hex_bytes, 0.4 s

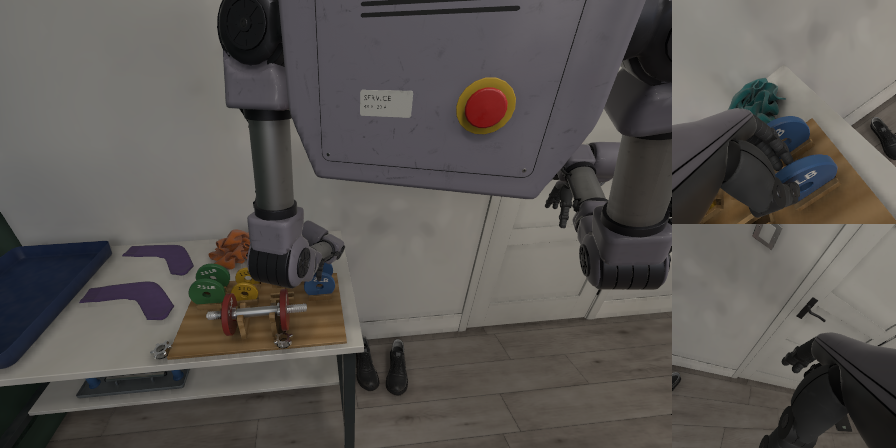R 615 443 785, 0 100 0, 31 0 95, 96, tips 15 -12 123, 26 105 124, 5 106 125, -16 106 122, -40 102 103. L -72 677 822, 0 99 -10, 9 -10 -99, 22, tips 15 -30 124, 22 -66 125, 5 -68 125, -13 -68 121, -33 -69 110. Base. Camera 1590, -1 51 86, 100 2 0

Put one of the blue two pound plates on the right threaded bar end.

8008008008008008000008008008008008008008008008008008008008008008008037F9876800800800CE77F88A382180781681580083580A80583C80080C846800800800800
